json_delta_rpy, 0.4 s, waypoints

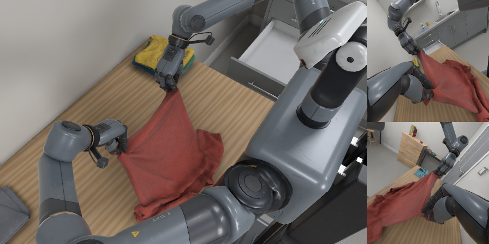R 452 -83 1066, -13 4 -99, 4 100 4, 0, tips 12 43 122, 23 46 124, 6 53 127, -13 48 121. L 441 186 1065, -12 -6 -99, -8 100 -5, 0, tips 14 -37 124, 24 -49 124, 6 -52 126, -13 -48 121. Base. Camera 79 460 1864, 28 -47 -83, -82 -57 4

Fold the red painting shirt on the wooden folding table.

{"right": {"position": {"x": -20.1, "y": -10.9, "z": 40.7}, "rotation": {"roll": 0.2, "pitch": 2.9, "yaw": 0.0}, "thumb": {"thumb_x": 10.7, "thumb_y": 37.8, "thumb_z": -22.8}, "index": {"index_x": -1.6, "index_y": -22.8, "index_z": -12.7}, "middle": {"middle_x": 0.0, "middle_y": -15.9, "middle_z": -9.6}, "ring": {"ring_x": -0.5, "ring_y": 0.5, "ring_z": 0.0}}, "left": {"position": {"x": -13.8, "y": -11.1, "z": 39.6}, "rotation": {"roll": -0.4, "pitch": 2.7, "yaw": -0.9}, "thumb": {"thumb_x": 9.8, "thumb_y": -43.2, "thumb_z": -24.5}, "index": {"index_x": -1.9, "index_y": 25.4, "index_z": -13.6}, "middle": {"middle_x": 0.0, "middle_y": 15.5, "middle_z": -8.7}, "ring": {"ring_x": 0.5, "ring_y": 0.0, "ring_z": 0.0}}}
